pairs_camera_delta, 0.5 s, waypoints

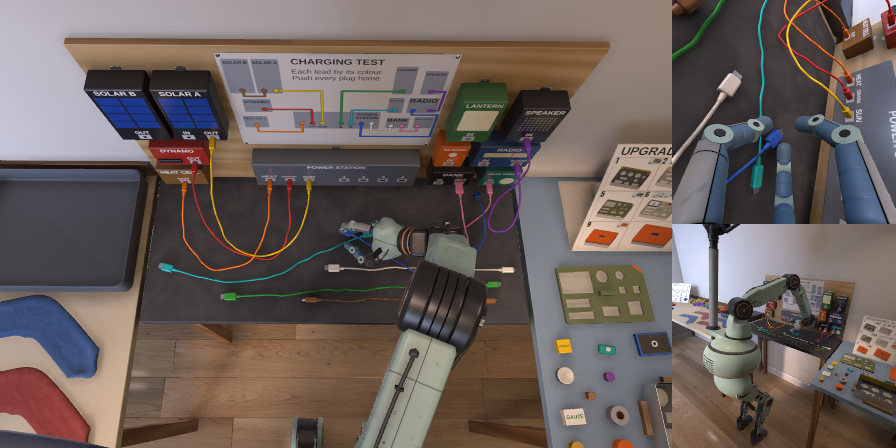R 34 27 1124, -76 -6 64, 5 -100 -5, 31, tips 0 -24 147, 20 12 147, -20 12 146. Base. Camera 1877, 1 -35 -94

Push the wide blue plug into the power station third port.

position x=+0 y=-12 z=+33 rotation rx=-0.1 ry=+2.9 rz=+6.7 grip=+1 thumb thumb_x=+0 thumb_y=+0 thumb_z=+0 index index_x=+0 index_y=+0 index_z=+0 middle middle_x=+0 middle_y=+0 middle_z=+0
